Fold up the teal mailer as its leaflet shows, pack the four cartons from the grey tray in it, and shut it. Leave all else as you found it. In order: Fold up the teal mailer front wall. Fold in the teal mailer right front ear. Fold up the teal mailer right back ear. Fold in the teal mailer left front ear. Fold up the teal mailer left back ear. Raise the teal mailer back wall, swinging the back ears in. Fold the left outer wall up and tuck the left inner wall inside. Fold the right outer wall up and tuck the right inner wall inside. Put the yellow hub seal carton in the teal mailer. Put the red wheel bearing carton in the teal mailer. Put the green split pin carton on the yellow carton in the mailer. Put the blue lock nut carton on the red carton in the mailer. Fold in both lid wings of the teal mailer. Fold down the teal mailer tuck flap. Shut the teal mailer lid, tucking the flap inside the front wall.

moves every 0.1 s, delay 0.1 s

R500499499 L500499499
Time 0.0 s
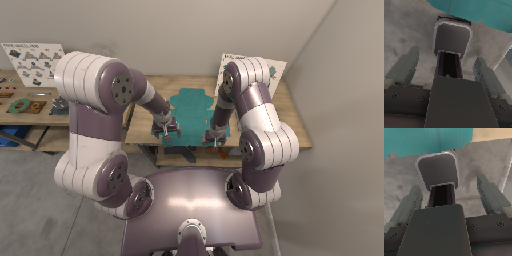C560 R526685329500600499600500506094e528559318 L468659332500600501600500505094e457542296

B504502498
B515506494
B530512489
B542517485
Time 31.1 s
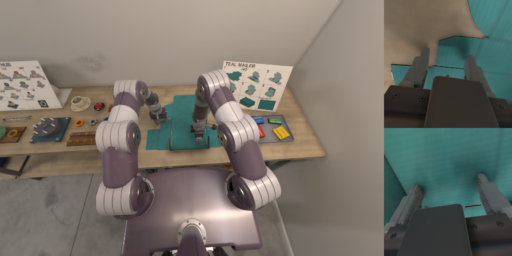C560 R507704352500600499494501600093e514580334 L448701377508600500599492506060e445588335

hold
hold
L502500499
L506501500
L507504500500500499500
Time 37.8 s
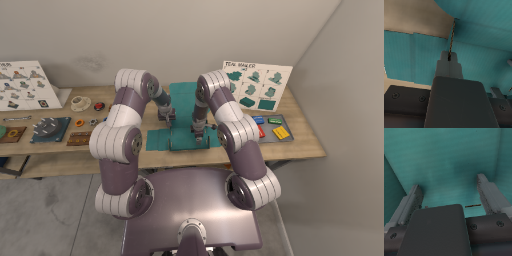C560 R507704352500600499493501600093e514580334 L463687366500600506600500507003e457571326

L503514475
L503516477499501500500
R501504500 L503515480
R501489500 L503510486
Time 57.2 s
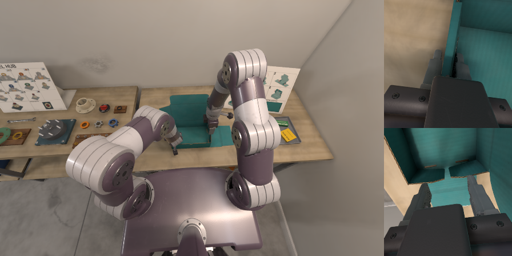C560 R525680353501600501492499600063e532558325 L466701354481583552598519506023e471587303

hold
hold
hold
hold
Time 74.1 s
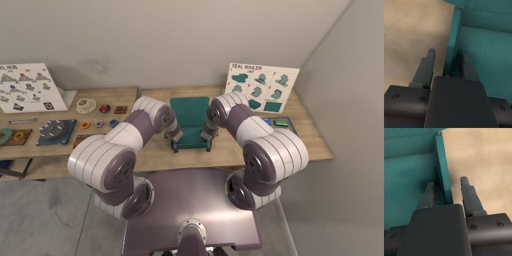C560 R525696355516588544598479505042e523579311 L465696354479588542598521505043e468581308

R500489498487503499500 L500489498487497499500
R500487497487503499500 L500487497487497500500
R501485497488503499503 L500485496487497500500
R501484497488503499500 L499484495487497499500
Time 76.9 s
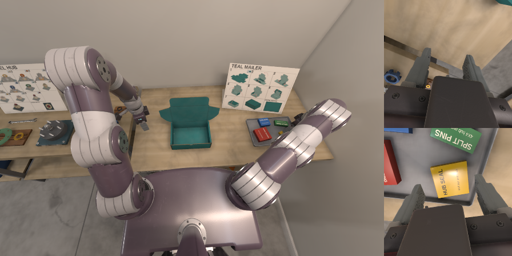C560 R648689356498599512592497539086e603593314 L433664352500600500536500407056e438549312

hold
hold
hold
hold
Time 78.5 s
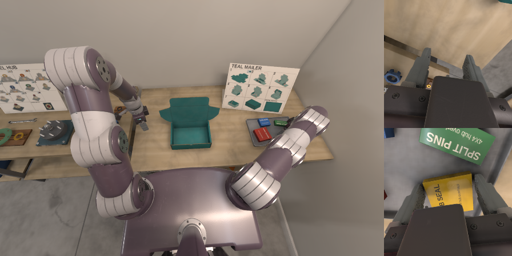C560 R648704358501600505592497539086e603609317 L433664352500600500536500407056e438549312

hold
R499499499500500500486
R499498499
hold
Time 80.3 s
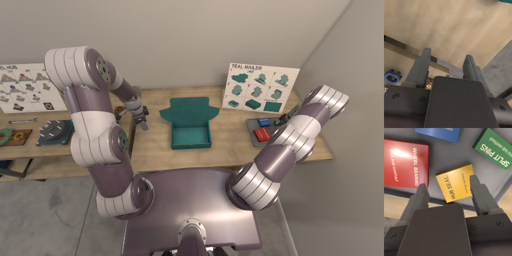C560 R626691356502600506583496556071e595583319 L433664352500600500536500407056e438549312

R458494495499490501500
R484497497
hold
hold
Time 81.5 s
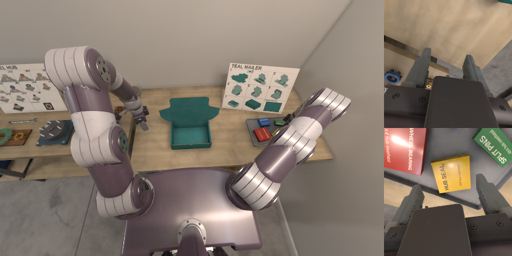C560 R636690353499600500577500564090e597584318 L432664352500600500536500407056e438549312

hold
hold
R500515500
R501530500
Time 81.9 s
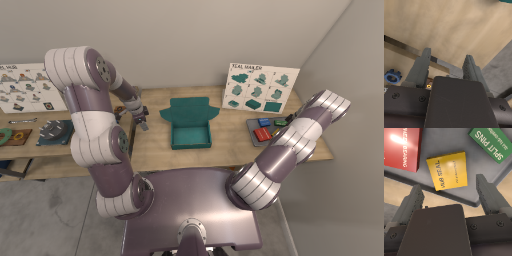C560 R637690353500600500577500564090e598586317 L433664352500600500536500407056e439549312

R501530500
R500523500
R499516499
R498510499
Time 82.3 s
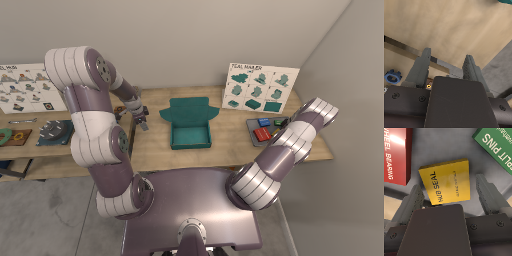C560 R637702353500600500577501564090e600596319 L432664351500600500536500407056e438549312

R498505499
hold
R500499499
R500499499500500499482
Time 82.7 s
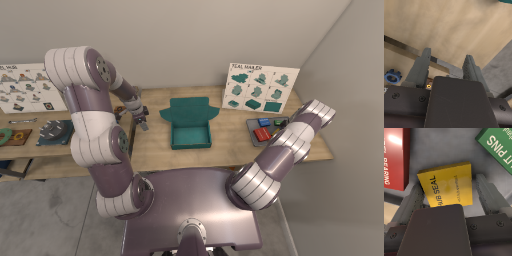C560 R637705353500600500577500564090e600599319 L433664352500600500536500407056e438549312

hold
hold
hold
R499498499
R499498499501500500497
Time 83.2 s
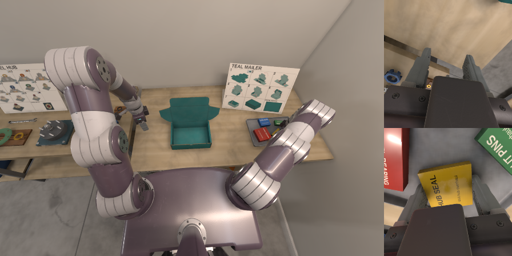C560 R637705353501600500577500564075e600599319 L433664352500600500536500407056e438549312

hold
R499499499500500500500
hold
R499498499
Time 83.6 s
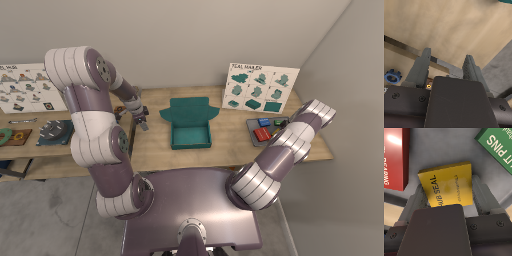C560 R637705353501600500577499564074e600599319 L433664352500600500536500407056e438549312

R499495499
R497480499500499500500
R491465498500498500500
R472468497500494500500
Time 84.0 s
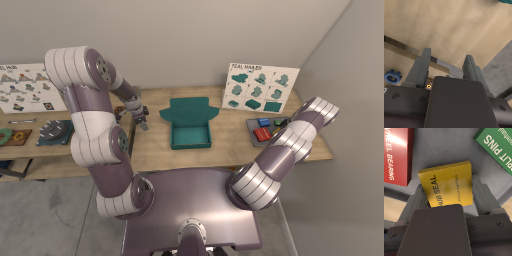C560 R636700353501600500576499564074e599596319 L432664351500600500536500407056e438549312

R451479496500490500500
R440486496500488500500
R438490495499487501500
R438491495499486501500
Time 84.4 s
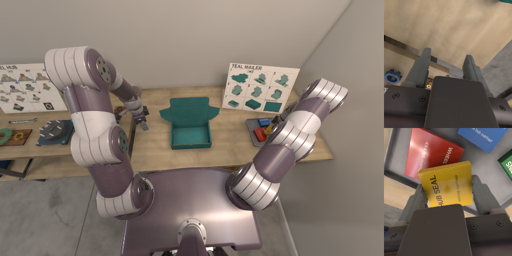C560 R616691352501600501566499575074e591578321 L433664352500600500536500407056e438549312

R437491495500486501500
R437490495500487501500
R437490495499487501500
R438490495499487501500
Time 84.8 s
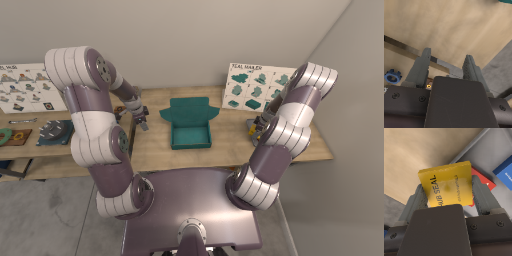C560 R590687351501600501550499587074e576567324 L433664352500600500536500407056e439549312

R437491495500487501500
R438492495500487501500
R438493496500488501500
R439495496500489501500
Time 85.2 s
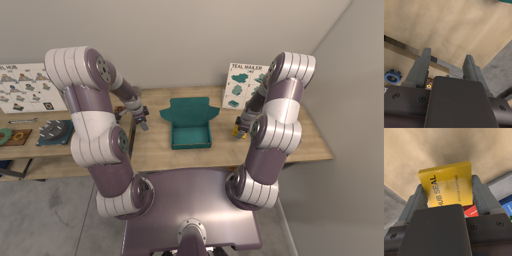C560 R563684349501600500532499595074e559561326 L433664352500600500536500407056e439549312

R440496497500490501500
R440498498500491501500
R440499498499492502500
R441500498499493502500
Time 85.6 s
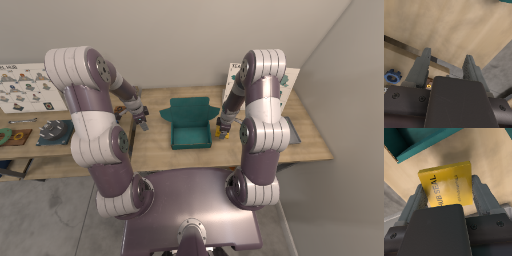C560 R538683348501600500519499598074e541559327 L433664352500600500536500407056e439549312

R442500498500493501500
R442500499500493501500
R442500498500492501500
R441500498500492501500
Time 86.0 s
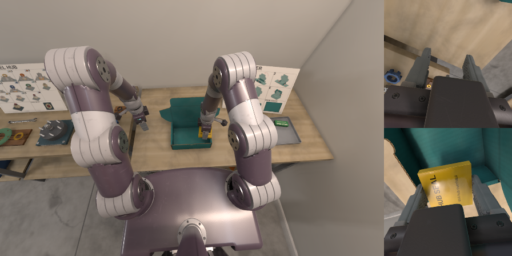C560 R513683348501600500508500600074e523560325 L433664351500600500536500407056e439549312

R441500498500493501500
R441499499500493502500
R446499498500493502500
R466499498500495501500
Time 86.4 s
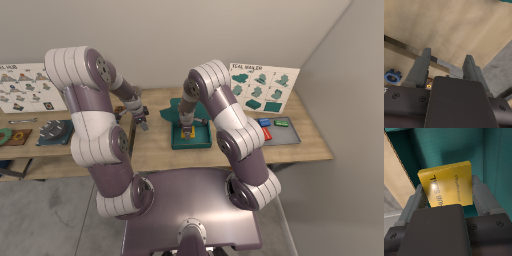C560 R489683348501600500497500600074e508563321 L433664352500600500536500407056e439549312

hold
hold
hold
hold
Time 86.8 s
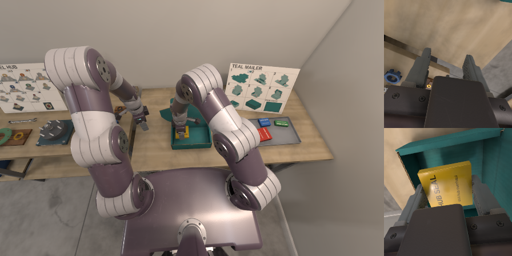C560 R483683348500600500494500600074e503565319 L433664352500600500536500407056e439549312

hold
R501500500
R502500500
hold
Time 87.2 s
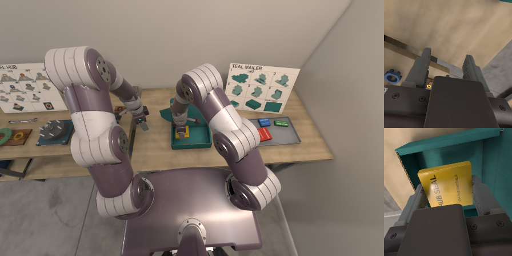C560 R483683348500600500494500600074e503565319 L433664352500600500536500407056e439549312

hold
hold
R500519500
R500538500500501500500
R501543500
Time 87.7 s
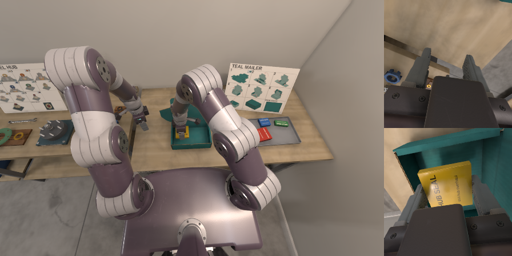C560 R483686349500600500494500600074e502568321 L433664352500600500536500407056e439549313

R501538500
R501528499
R501517498500500501516
R501507498
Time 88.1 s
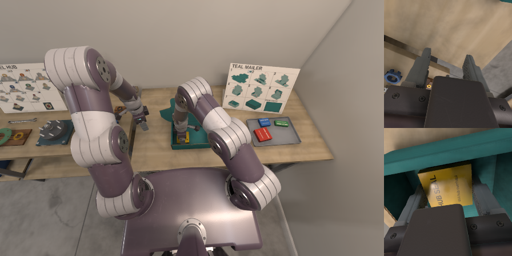C560 R483703348500600500495500600074e499581325 L433664351500600500536500407056e439549312

hold
hold
hold
hold
R501477499
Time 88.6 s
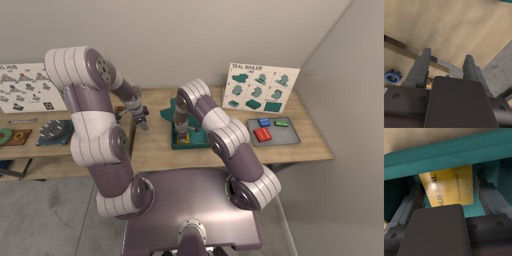C560 R483705348500600500495500600090e499583326 L433664351500600500536500407056e439549312

R501456499
R505450499
R513456500500499499500
R535472502
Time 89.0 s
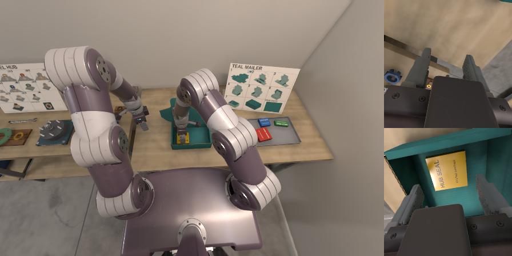C560 R484688348499600500495500600090e502571322 L433664351500600500536500407056e439549312

R556488503500498500500
R567496503500497500500
R569498503500497499500
R568499502500498499500
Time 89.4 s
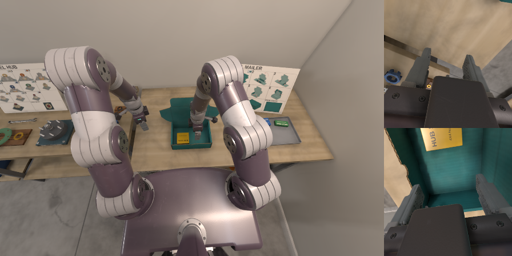C560 R507683350499600500491500600090e516562323 L433664352500600500536500407056e439549312

R568499502500498499500
R569499502500498499500
R568499503501497498500
R568500502501497498500
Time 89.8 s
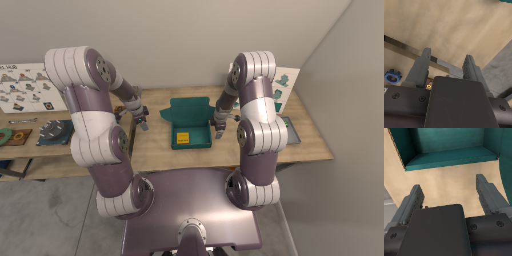C560 R536683351499600500488500599090e536560327 L433664351500600500536500407056e439549312

R567501502500498499500
R566502502500498499500
R565504502500497498503
R564506502500497498500
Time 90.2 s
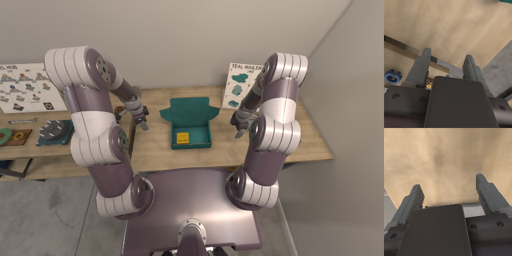C560 R564684352499600500484499599092e555561326 L433664351500600500536500407056e439549312

R564507503500497499500
R563507502500497499500
R562507502500497498500
R562506502501497498500
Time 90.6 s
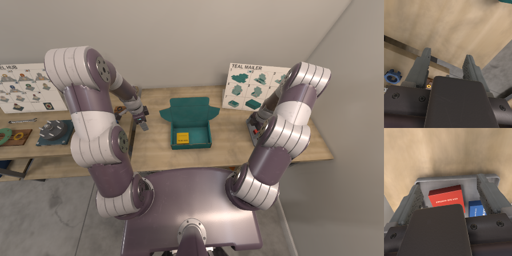C560 R590687353499600500479500598093e573567325 L433664351500600500536500407056e439549312

R558506502501497499500
R536504501500498499500
R513501499
hold
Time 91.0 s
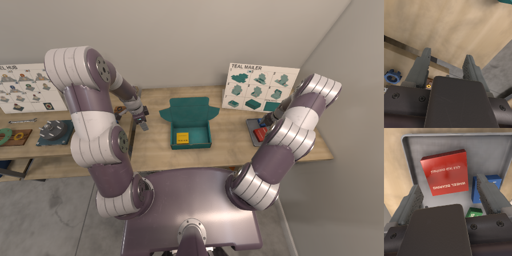C560 R609690354499600500476500597093e585575322 L432664352500600500536500407056e438549312

hold
hold
hold
hold
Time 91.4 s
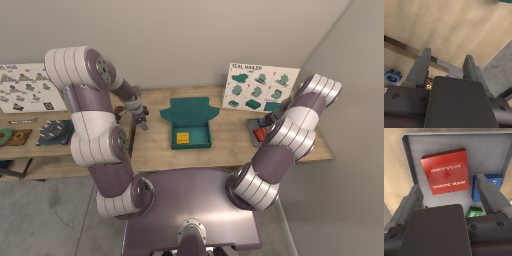C560 R610690354500600500476500597093e585575322 L433664352500600500536500407056e439549312

R499499499
hold
hold
hold
R499517498
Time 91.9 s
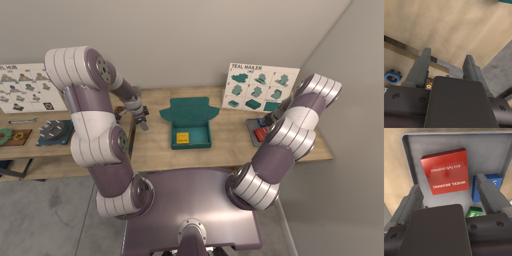C560 R610690354500600500476500597093e585575322 L433664352500600500536500407056e439549312

R499534497
R499532498
R499521499
R499510499
